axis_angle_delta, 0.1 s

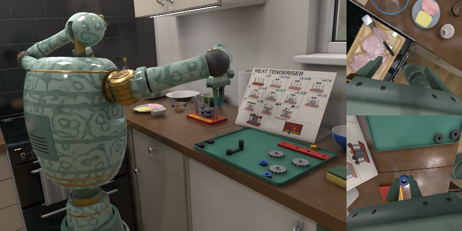R 510 -344 137, -1 0 -100, -98 18 1, 24. L 336 330 284, 29 0 -96, 0 -100 0, 110. Base. Camera -594 -989 446, 74 61 -27, 62 -78 -6

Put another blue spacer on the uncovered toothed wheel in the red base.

right position: 3.8 3.9 1.1; rotation: 0.04 -0.05 1.00 7.8; gripper: 1.9
left position: 0.0 0.0 0.0; rotation: -0.97 0.06 -0.25 0.1
base: 0.0 0.0 0.0
